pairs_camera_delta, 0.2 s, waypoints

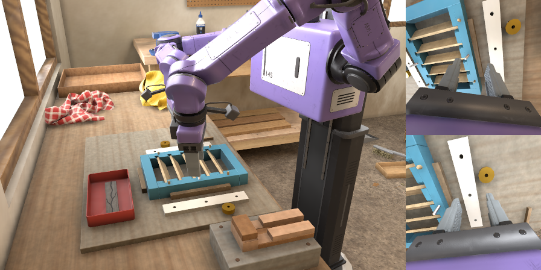R -71 0 1054, 1 91 42, -28 -40 87, 49. L -16 65 816, 7 81 59, -12 59 -80, 48. Base. Camera 1309, -1 -91 -42

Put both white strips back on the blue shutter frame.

R: position x=+1 y=+9 z=-1 rotation rx=-0.1 ry=+0.0 rz=+0.0 | L: position x=+21 y=+36 z=-21 rotation rx=-10.3 ry=-19.0 rz=-7.6
